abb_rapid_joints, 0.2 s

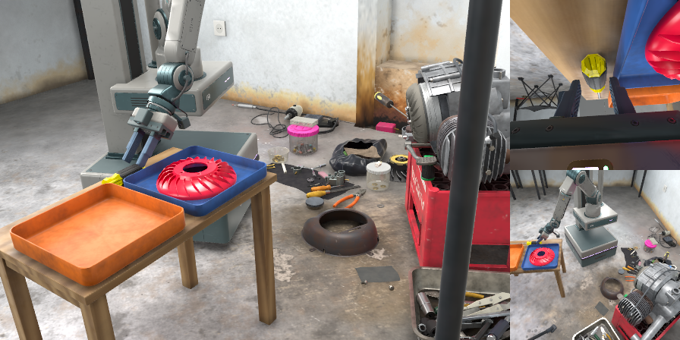R joints 47 44 -26 120 -125 20 -6, 154 -542 465, -28 -66 -70, 92 -39 0, 39. Torso joints 124. Base. Camera 746 -1589 952, -25 87 -42, 97 25 -6
MoveAbsJ [46.9,43.7,-25.9,120.5,-124.7,20.2,-6.5], vmax, fine, tool0;
g_MoveTo 38.5;
Set_torso [124.2];
Set_base [0.0,0.0,0.0];

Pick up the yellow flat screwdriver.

MoveAbsJ [47.5,43.8,-25.2,120.5,-125.3,20.7,-5.8], vmax, fine, tool0;
g_MoveTo 37.0;
Set_base [-0.1,0.0,0.0];
